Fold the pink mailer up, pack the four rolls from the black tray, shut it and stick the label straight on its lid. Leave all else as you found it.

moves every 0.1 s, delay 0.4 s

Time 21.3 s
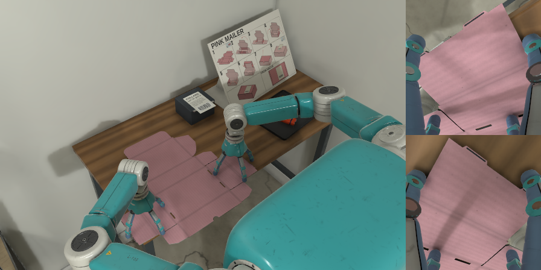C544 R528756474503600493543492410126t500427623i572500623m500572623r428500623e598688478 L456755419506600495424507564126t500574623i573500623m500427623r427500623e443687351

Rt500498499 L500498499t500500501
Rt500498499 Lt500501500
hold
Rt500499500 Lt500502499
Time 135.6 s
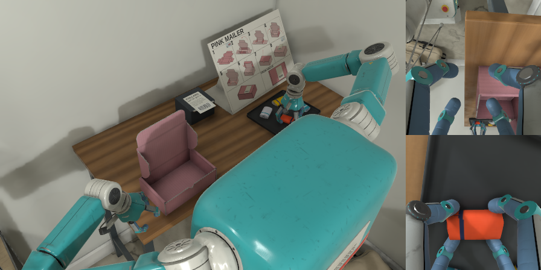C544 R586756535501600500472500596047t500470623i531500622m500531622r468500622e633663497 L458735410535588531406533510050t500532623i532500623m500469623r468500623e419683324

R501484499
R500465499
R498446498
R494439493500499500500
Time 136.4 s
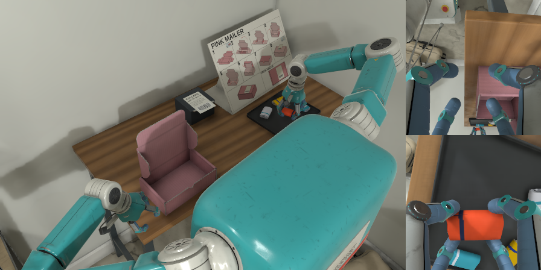C544 R586743535500600500472500596047t500471622i531500622m500531622r468500622e636656494 L458735410535588531406533510050t500532623i532500623m500469623r468500623e419683324

R449500455504476501500e473513516
R449501455504476500500e466515518
R449501456504476500500e459518519
R448501455504476501500e453519517
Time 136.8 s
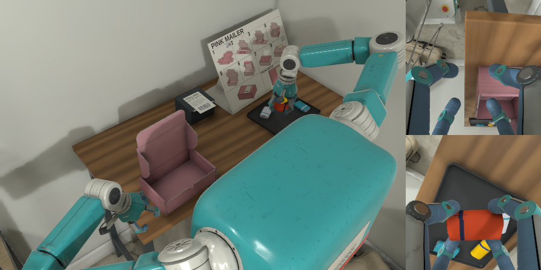C544 R571731523499600504454496588047t500471622i531500622m500531622r468500622e635653495 L458735410535588531406533510050t500532623i532500623m500469623r468500623e419683324

R449500456504476501500
R449501455504476501500
R448500456504476501500
R450501456505476501500
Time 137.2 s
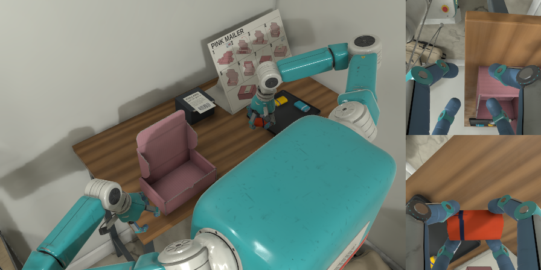C544 R548732503497600509425491566047t500471622i531500622m500531622r468500622e620660502 L458735410535588531406533510050t500532623i532500623m500469623r468500623e419683324

R449502455505476501500
R449502455504477501500
R449502455502486500500e435507481
R450502455501495500500
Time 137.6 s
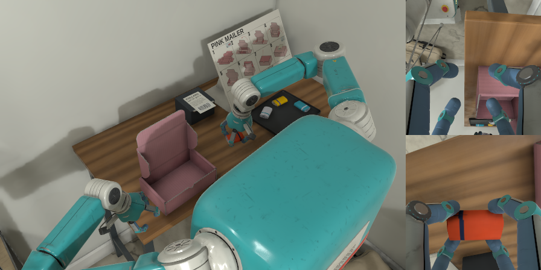C544 R526732485491599513407487535047t500471622i531500622m500531622r468500622e596668506 L458735410535588531406533510050t500532623i532500623m500469623r468500623e419683324

R450501455
R451502458
R456504474
R463506491
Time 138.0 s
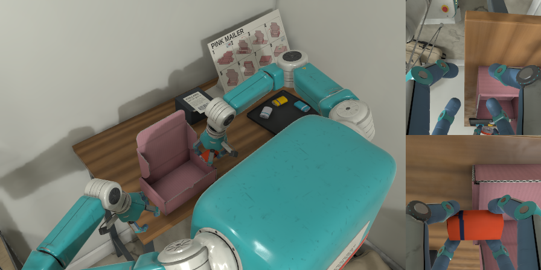C544 R503734465487598515401486505047t500471622i531500622m500531622r468500622e568673501 L458735410535588531406533510050t500532623i532500623m500469623r468500623e419683324

R468510501499500500500
R472514504
R478521506
R486526508
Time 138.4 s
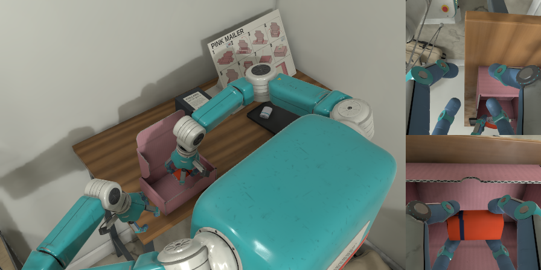C544 R482736449487598516401486504047t500471622i531500622m500531622r468500622e545676487 L458736410535588531406533510050t500532623i532500623m500469623r468500623e419683324

R493526507499500501500
R496523504
R499519501
R500514500501500500500t500507498i489500497m499488497r511500497
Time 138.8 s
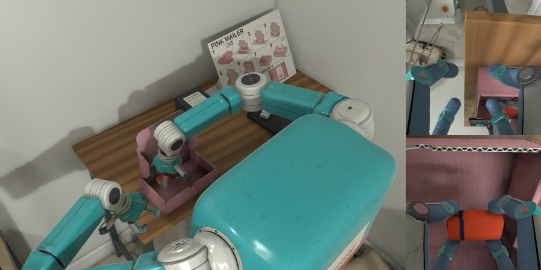C544 R470742451488598515401487505047t500471622i531500622m500531622r468500622e538679480 L458735410535588531406533510050t500532623i532500623m500469623r468500623e419683324

R501508499t500503499i496500499m500496499r504500499e499501498
Rt500499500i501500500m500501500r499500500
Rt500498500i502500500m500502500r498500500
Rt500496500i503500500m500502500r497500500
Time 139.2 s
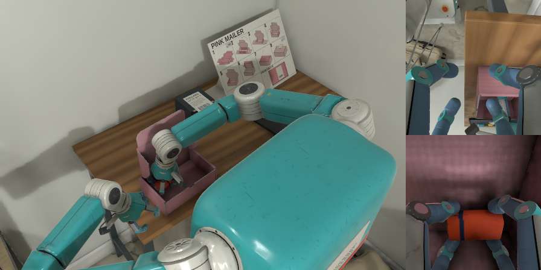C544 R468753453487598514401486505047t500471622i531500622m500531622r468500622e538685477 L458735410535588531406533510050t500532623i532500623m500469623r468500623e419683324

Rt500495500i505500500m500503500r497500500
Rt500491501i507500501m500505500r495500500
Rt500490501i508500501m500506500r494500500
Rt500490502i509500502m500503501r498500501
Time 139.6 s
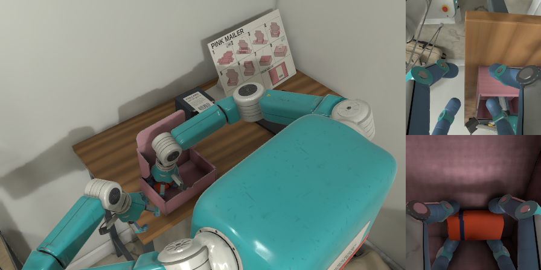C544 R468755453487598514401486505050t500470622i532500622m500533623r466500622e538685477 L458735410535588531406533510050t500532623i532500623m500469623r468500623e419683324

Rt500490502i509500502
Rt500491502i509500501
Ri508500501
Rt500492501r499500500
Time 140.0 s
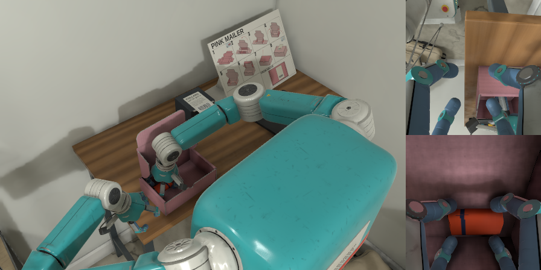C544 R468755453487598514401486505058t500466622i534500622m500537623r462500622e538685477 L458735410535588531406533510050t500532623i532500623m500469623r468500623e419683324

Rt500492501i506500501
hold
R502499499t500490501i508500501m500502499r496500500
R503482498
R506463496r497500500
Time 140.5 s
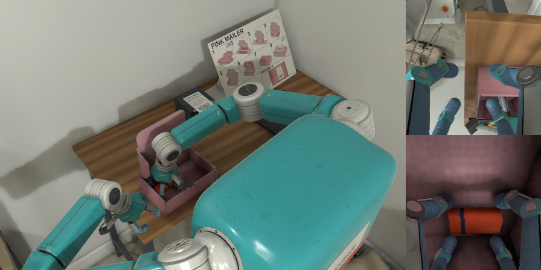C544 R468754453487598514401486505064t500461623i540500623m500539624r462500623e537685477 L458735410535588531406533510050t500532623i532500623m500469623r468500623e419683324

R515456492t500503500i498500500m500501500r499500500
R526460489501500500500t500506499i495500499r501500500
R537472493t500507499
R545483500501500500500t500496499i504500499m500508500r493500500
R547490515t500486500i514500500m500516500r484500500
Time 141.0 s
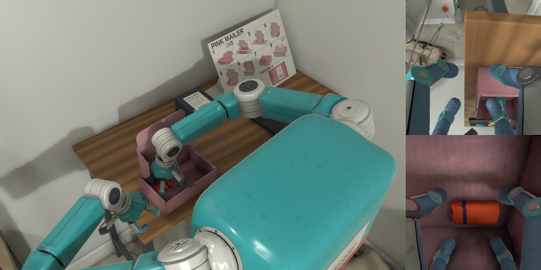C544 R469747452487598514401487505075t500452624i546500624m500540623r459500623e538681479 L458735410535588531406533510050t500532623i532500623m500469623r468500623e419683324

R544494527500500500500t500484500i516500500m500517500r483500500e541491530
R542496533e545490528
R542496534
R543496534
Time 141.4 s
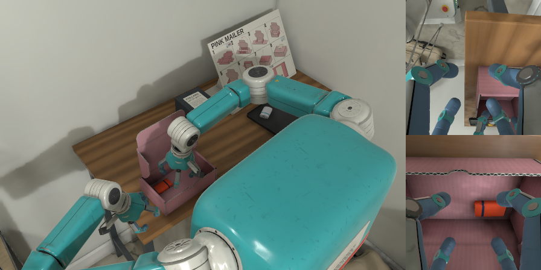C544 R483735450486598516401486505072t500457623i543500623m500542623r458500623e546676488 L458735410535588531406533510050t500532623i532500623m500469623r468500623e419683324

R543496535
R544496543499496498500
R545497552497492497500
R547498558497491497500
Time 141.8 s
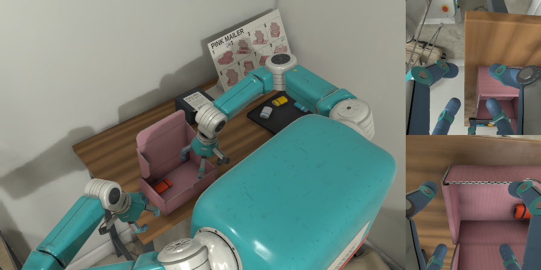C544 R501733463486598516401485504103t500442623i558500623m500558623r442500623e565672500 L458735410535588531406533510050t500532623i532500623m500469623r468500623e419683324

R547498558497491497500
R546497557498490496500
R547497558498490496500e545481490 Le500500500
R547497559498490496500e537482489
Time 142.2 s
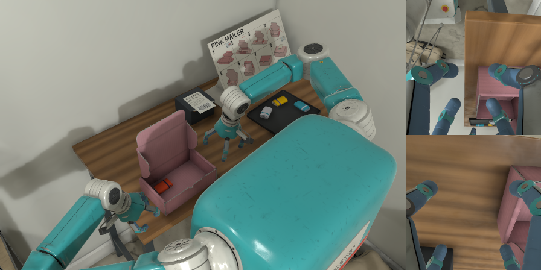C544 R520732482488598513401488499104t500441623i559500623m500559623r441500623e591667506 L458735410535588531406533510050t500532623i532500623m500469623r468500623e419683324

R547498559498490496500
R546499557498490497500
R547502557498490497500
R546515553498490496500
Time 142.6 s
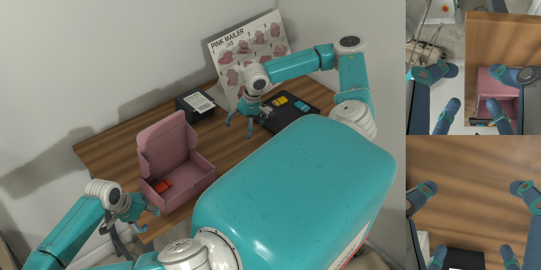C544 R541732507492599507401493485104t500441623i559500623m500559623r441500623e615660504 L458735410535588531406533510050t500532623i532500623m500469623r468500623e419683324

R542526544498490496500
R526520525
R510507508500498499500
hold
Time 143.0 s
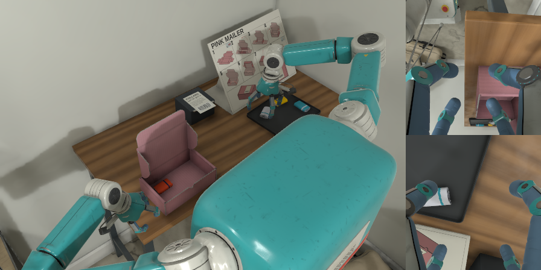C544 R561732532496600503404497472104t500441623i559500623m500559623r441500623e625656500 L458735410535588531406533510050t500532623i532500623m500469623r468500623e419683324

R499498499
R500501500
R500513499
R501525497
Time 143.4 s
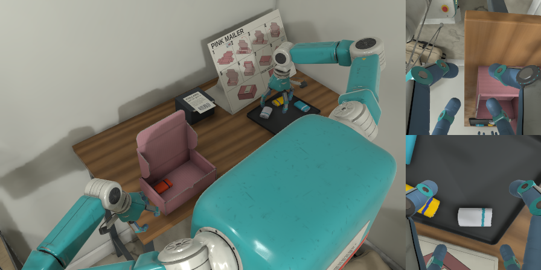C544 R573740544500600499407500464104t500441623i559500623m500559623r441500623e625660500 L458735410535588531406533510050t500532623i532500623m500469623r468500623e419683324

R501529497e495512502
R501526498e494509502
R500521499
R501516500
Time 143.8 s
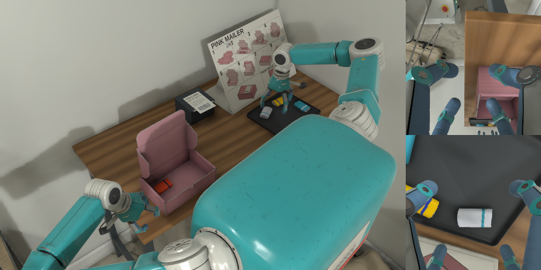C544 R573742544500600500407500463104t500441623i559500623m500559623r441500623e625662501 L458735410535588531406533510050t500532623i532500623m500469623r468500623e419683324

R500509499
hold
hold
Rt500510500i491500500m500491500r509500500
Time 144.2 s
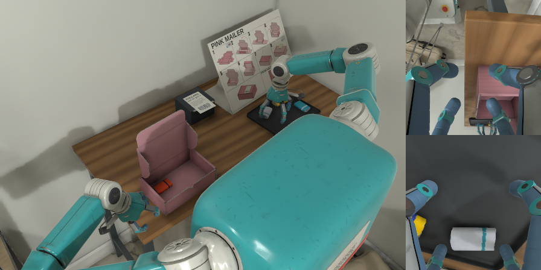C544 R573754543500600500407500463104t500441623i559500623m500559623r441500623e622666502 L458735410535588531406533510050t500532623i532500623m500469623r468500623e419683324

Rt500514500i488500500m500488500r512500500
Rt500512500i487500500m500488500r512500500
Ri487500500m500488500r512500500
Rt500504500i494500500m500499500r506500500
Rt500504500i495500500m500501500r499500500
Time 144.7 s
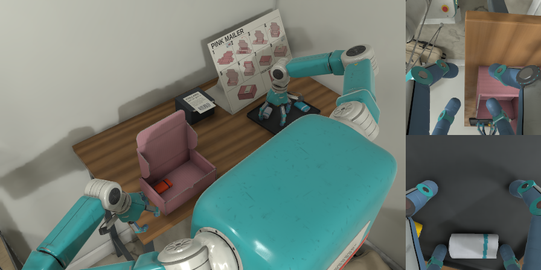C544 R573756543500600500407500463101t500443623i558500623m500557623r442500623e622667502 L458735410535588531406533510050t500532623i532500623m500469623r468500623e419683324

Rt500505500i495500500
Rt500496500i496500500m500495500r505500500
Rt500501500i489500499m500487499r512500500
Rt500505500i484500498m500481498r519500499
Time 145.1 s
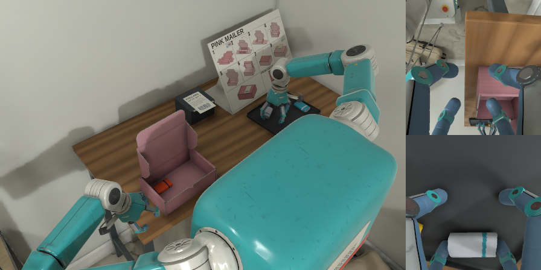C544 R573756543500600500407501463080t500454623i545500623m500547623r451500623e622667502 L458735410535588531406533510050t500532623i532500623m500469623r468500623e419683324

Rt500508499i484500497m500481497r520500498
R501501499i490500498
hold
Rt500500501i500500501m500484498
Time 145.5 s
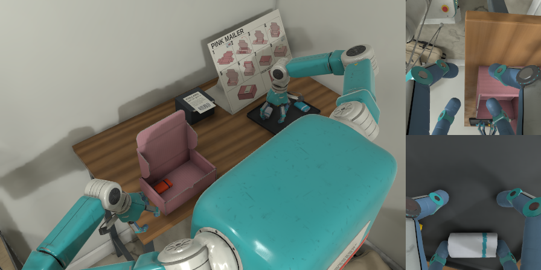C544 R573756543500600500407500463079t500455623i541500623m500546623r451500623e622667502 L458735410535588531406533510050t500532623i532500623m500469623r468500623e419683324

Rt500498501i513500503m500494500r510500500
R501491499m500493500r512500500
R501477499m500492500r514500500
R501477500m500490499r515500499
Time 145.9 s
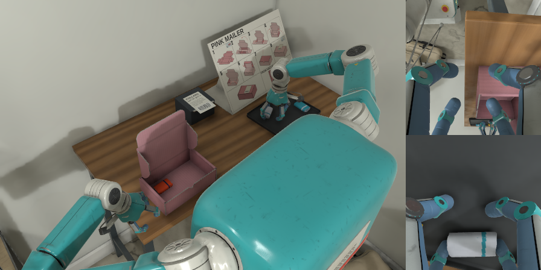C544 R573756543500600501407500463069t500462622i527500620m500545623r452500623e622667502 L458735410535588531406533510050t500532623i532500623m500469623r468500623e419683324

R500489498m500488499r516500499
Rm500486499r517500499
Rm500485499r518500498
Rm500483498r519500497
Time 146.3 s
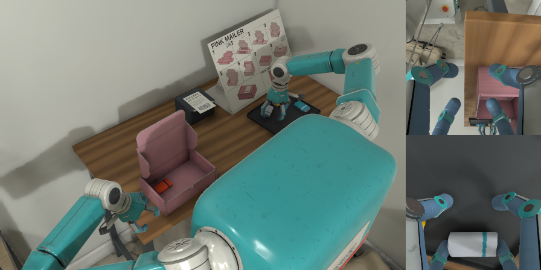C544 R573752543500600500407500463073t500461623i538500623m500546623r452500623e623665501 L458735410535588531406533510050t500532623i532500623m500469623r468500623e419683324

Rm500482498r520500497
Rm500480498r521500497
R500498500m500479497r521500496
R500478499m500478497r522500496
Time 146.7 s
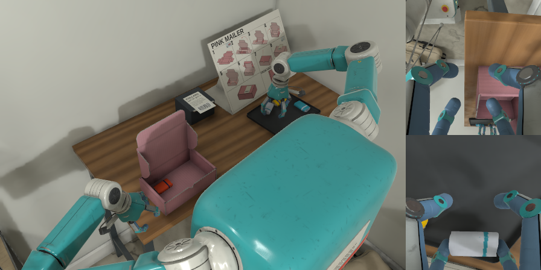C544 R573749543500600500407500463074t500461623i539500623m500547624r454500624e623664501 L458735410535588531406533510050t500532623i532500623m500469623r468500623e419683324

R499450497m500476496r523500496
R489447482500502500500m500475495r524500495
R476466462500506500500m500474495r525500495
R466485449500508500500m500472494r526500494
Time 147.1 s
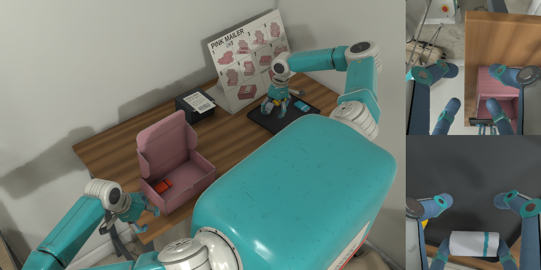C544 R573749543500600500407500463074t500461623i539500623m500547624r455500624e623664501 L458735410535588531406533510050t500532623i532500623m500469623r468500623e419683324

R462496445499509499500m500471494r527500494
R460500443499510500500m500470493r528500493e481503508
R460500442499510500500m500469493r529500493
R461501441499510500500m500468492
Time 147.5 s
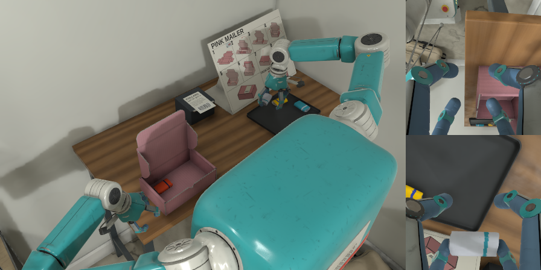C544 R566731533500600501405500469073t500460623i539500623m500547623r455500624e627656499 L458735410535588531406533510050t500532623i532500623m500469623r468500623e419683324

R461501443500510500500m500467492r530500492
R462501444500509500500m500466491r531500492
R461501443500509500500m500465491r532500491
R460501443499510500500m500464490r533500491e444514504
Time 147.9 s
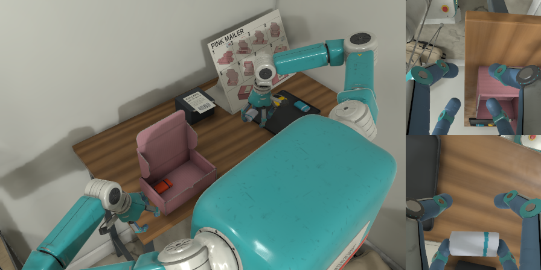C544 R548731508500600500402500482073t500460623i539500623m500547623r455500624e620657502 L458735410535588531406533510050t500532623i532500623m500469623r468500623e419683324

R459501445499510500500m500463489r534500490
R456502448500508500500m500462489r535500490
R452502451m500461488r535500489
R449502454500502500500m500460487r536500488
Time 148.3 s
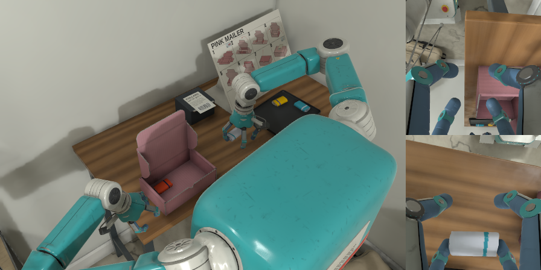C544 R531732483500600500400500496073t500460623i539500623m500546623r455500623e601664506 L458735410535588531406533510050t500532623i532500623m500469623r468500623e419683324

R448503454r537500488
R457505475m500459486r538500487
R470506503m500458486
R478509520r539500487
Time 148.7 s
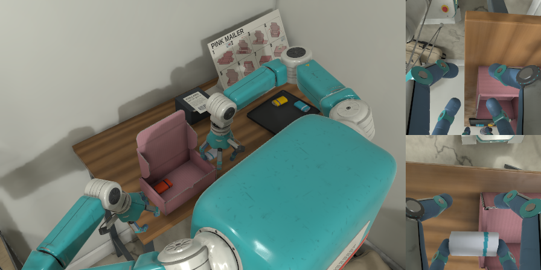C544 R511734462500600500400500505072t500460623i539500623m500546623r455500623e574670503 L458735410535588531406533510050t500532623i532500623m500469623r468500623e419683324

R481513523
R486520516r540500486
R494527508e498512496
R499528502r541500486
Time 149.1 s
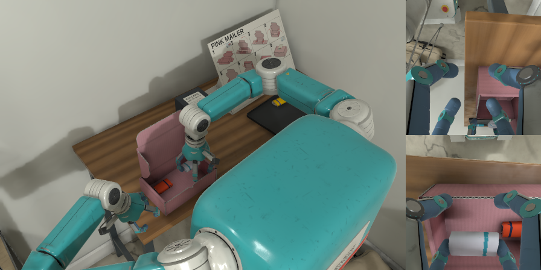C544 R494736455501600500400501506072t500460623i539500623m500546623r455500623e555674495 L458735410535588531406533510050t500532623i532500623m500469623r468500623e419683324

R500524500
R500520499
R500516500t500496500i504500500m500461487r538500487
R501510500t500488500i512500500m500468492r531500492
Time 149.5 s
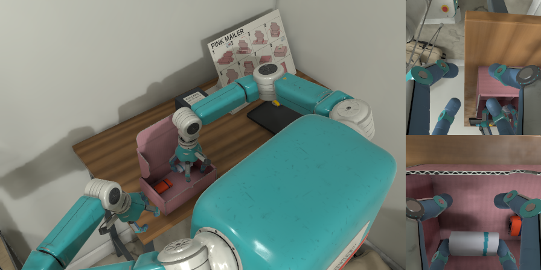C544 R489747461501600500400501506072t500460623i539500623m500546623r455500623e553678493 L458735410535588531406533510050t500532623i532500623m500469623r468500623e419683324

Rt500485500i515500500m500472494r527500494
Rm500473495r525500495
Rm500475496r523500496
Ri503500500m500476497r522500497
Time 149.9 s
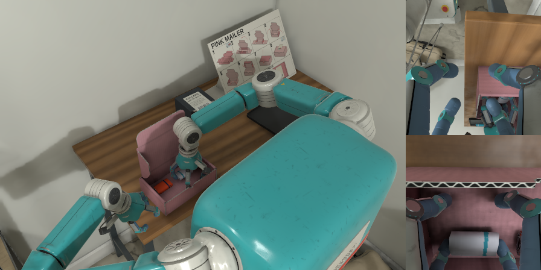C544 R489755461500600500400500506074t500458623i541500623m500546623r455500623e553683491 L458735410535588531406533510050t500532623i532500623m500469623r468500623e419683324

Rm500478497r520500497
Rm500479497r518500498
Rm500481498r517500498
Rm500483498r515500498
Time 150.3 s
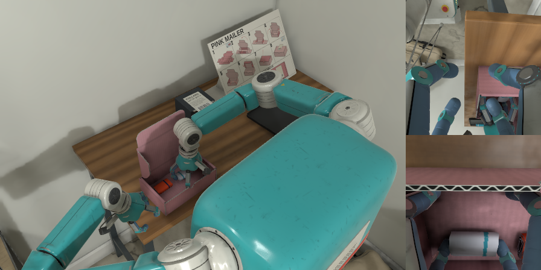C544 R489756461500600500400500506088t500445623i554500623m500547624r454500623e553684491 L458735410535588531406533510050t500532623i532500623m500469623r468500623e419683324

Rm500484499r513500499
Rm500486499r512500499
Rm500488499r510500499
Rm500489499r509500499
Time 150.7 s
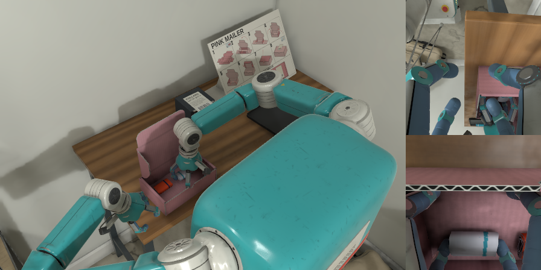C544 R489756461500600500400500506089t500445623i555500623m500547624r454500624e553684491 L458735410535588531406533510050t500532623i532500623m500469623r468500623e419683324

Rm500491499r507500500
Rm500492499r506500500
Rm500494500r505500500
Rm500496500r504500500
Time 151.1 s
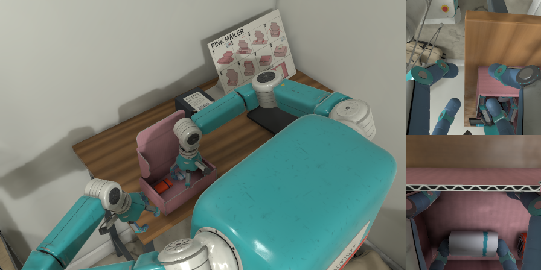C544 R489756461500600500400500506089t500445623i555500623m500547624r453500624e553684491 L458735410535588531406533510050t500532623i532500623m500469623r468500623e419683324

Rm500498500r503500500
Rm500499500r501500500
Rm500501500r500500499
Rm500501500r499500500
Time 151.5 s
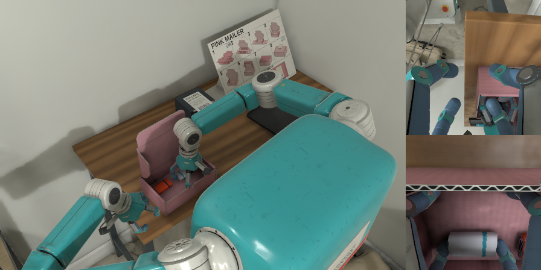C544 R489756461500600500400500506089t500445623i555500623m500547624r452500624e553684491 L458735410535588531406533510050t500532623i532500623m500469623r468500623e419683324

Rm500502500r499500500
Rm500503499r498500500
Rm500504499r497500500
Rm500505500r496500500
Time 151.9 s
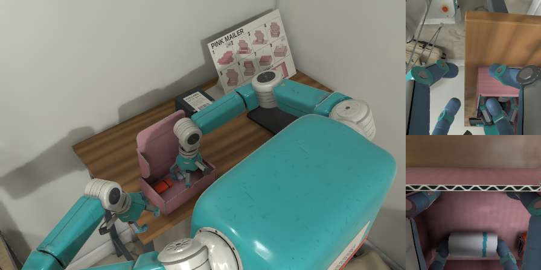C544 R489756461500600500400500506090t500445623i555500623m500548624r450500623e553684491 L458735410535588531406533510050t500532623i532500623m500469623r468500623e419683324

Rm500504500r496500500
hold
hold
hold
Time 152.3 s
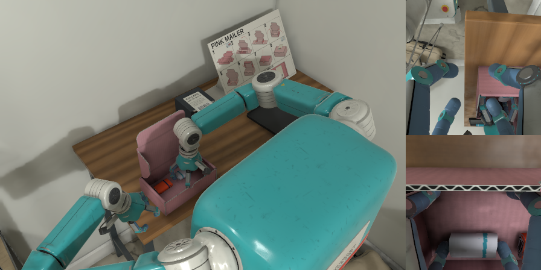C544 R489756461500600500400500506094t500445623i555500623m500552623r448500623e553684491 L458735410535588531406533510050t500532623i532500623m500469623r468500623e419683324

R501484499501500501500t500498500i502500500m500503500r498500500
R501469499502500502500
R502462498505500505500m500502500
R505464495508500507500
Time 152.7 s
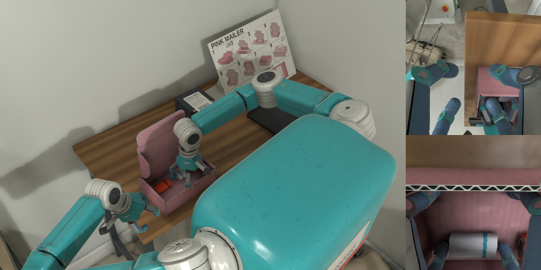C544 R489756461500600500400500506097t500445623i555500623m500555623r445500624e553684491 L458735410535588531406533510050t500532623i532500623m500469623r468500623e419683324

R510466490509500508500
R516471488509500507500t500506500i497500500m500496500r503500500
R528482504506500504500t500513500i489500500m500489500r511500500e520484513
R539490524i489500500m500489500
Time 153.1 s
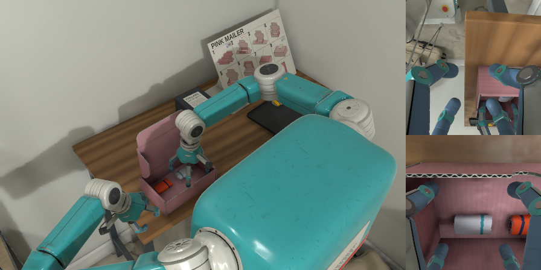C544 R490744461495600505400495506101t500443623i556500623m500557623r444500624e554678493 L458735410535588531406533510050t500532623i532500623m500469623r468500623e419683324

R544494534i489500500m500489500r510500500
R544495536499500500500t500503500i496500500m500495500r504500500
R543496542499500499500t500492500m500499500
R541497549498500498500t500498500i493500499m500493499r508500499
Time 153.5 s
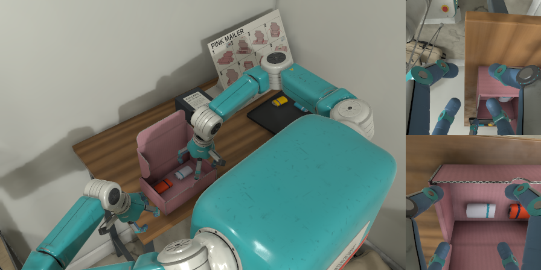C544 R498734461486598516401485505086t500452623i551500623m500551623r449500624e558670497 L458735410535588531406533510050t500532623i532500623m500469623r468500623e419683324

R541498554497500498500t500503500i498500500m500498500r502500500
R540498554497500498500i495500499m500495499r505500499e555483499
R540498554498500498500t500502500i502500500m500502500r498500500e549483495
R540497554498500498500t500501500
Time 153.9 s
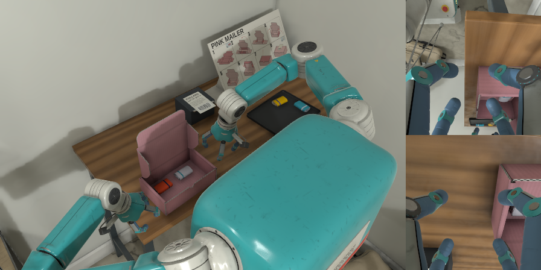C544 R517732478487598515401486505079t500452623i544500623m500544623r455500624e582666505 L458735410535588531406533510050t500532623i532500623m500469623r468500623e419683324

R541498555498500498500
R541498555498500498500t500501500i501500500
R539497554498500498500
R540498554497500497500
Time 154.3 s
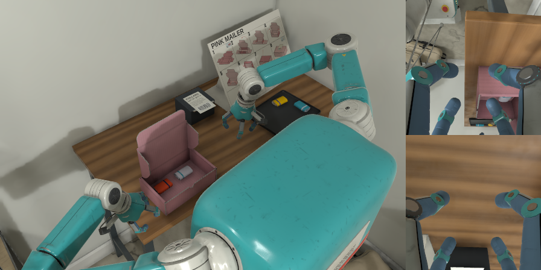C544 R534732502490599511401490505071t500456623i541500623m500541623r459500623e607660506 L458735410535588531406533510050t500532623i532500623m500469623r468500623e419683324

R541498555
R540498554498500498500e505500498
R541499555498500497500e499502500
R541503554498500497500e491507504
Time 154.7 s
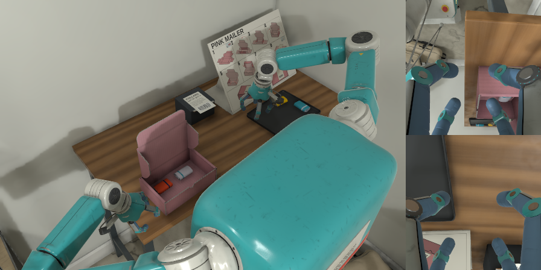C544 R552731526494600507400493506072t500457623i543500623m500543623r458500623e621656502 L458735410535588531406533510050t500532623i532500623m500469623r468500623e419683324

R540517548498500498500
R538526541499500498500
R524520523
R508506507
